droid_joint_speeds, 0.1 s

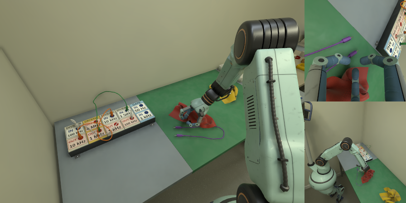R joints 62 41 105 51 58 -86, 307 -339 61, 42 42 -81, 90 -33 29, 26, tips 0 -21 133, 18 11 132, -18 11 132. Torso joints 273. Base. Camera 136 206 671, 43 -62 -66, -81 -58 1

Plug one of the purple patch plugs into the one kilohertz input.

[-0.01, 0.06, -0.01, 0.03, -0.03, -0.04, 0.82, 0.000, 0.000, 0.000, 0.000, 0.000, 0.000, 0.000, 0.000, 0.000, 0.000, 0.000, 0.000, 0.00]
